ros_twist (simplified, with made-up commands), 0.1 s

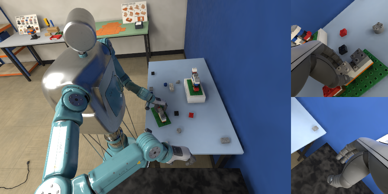R 453 -360 290, 0 0 -100, 99 15 0, 47, tips 15 16 124, 21 78 125, 4 78 125. L 377 91 71, -1 0 -100, -95 -30 1, 25, tips 15 -25 124, 20 -65 125, 4 -65 125. Base. Camera 402 -613 926, -12 70 -70, 99 6 -11

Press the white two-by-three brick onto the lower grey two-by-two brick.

right_twist: {linear: {x: 0.000, y: 0.000, z: 0.000}, angular: {x: 0.00, y: 0.00, z: 0.00}}
right_gripper: {position: 0.048}
right_thumb: {thumb_x: 0.000, thumb_y: 0.000, thumb_z: 0.000}
right_index: {index_x: 0.000, index_y: 0.000, index_z: 0.000}
right_middle: {middle_x: 0.000, middle_y: 0.000, middle_z: 0.000}
left_twist: {linear: {x: 0.001, y: -0.001, z: -0.004}, angular: {x: 0.00, y: 0.00, z: 0.00}}
left_gripper: {position: 0.011}
left_thumb: {thumb_x: 0.000, thumb_y: 0.000, thumb_z: 0.000}
left_index: {index_x: 0.000, index_y: 0.000, index_z: 0.000}
left_middle: {middle_x: 0.000, middle_y: 0.000, middle_z: 0.000}
cmd_vel: {linear: {x: 0.000, y: 0.000}, angular: {z: 0.00}}
